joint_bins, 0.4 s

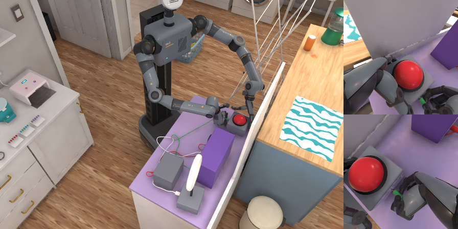R joints 44 22 -44 68 -127 66 -78, 585 67 880, -11 78 -62, 50 -50 -71, 0, tips 29 34 106, 25 55 109, 6 45 63, -14 43 57. L joints 51 49 -62 61 -80 43 -151, 656 123 913, -23 -61 -76, -94 -7 34, 96, tips 17 37 106, 32 -130 106, 6 -131 108, -20 -130 104. Torso joints 727. Base. Camera 1330 -950 2421, -50 38 -78, 60 80 1

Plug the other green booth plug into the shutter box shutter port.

129 127 128 127 128 128 128 0 128 128 128 128 128 128 128 128 128 128 128 128 127 130 127 132 127 127 131 255 128 128 128 128 128 128 128 128 128 128 128 128 128 128 128 128
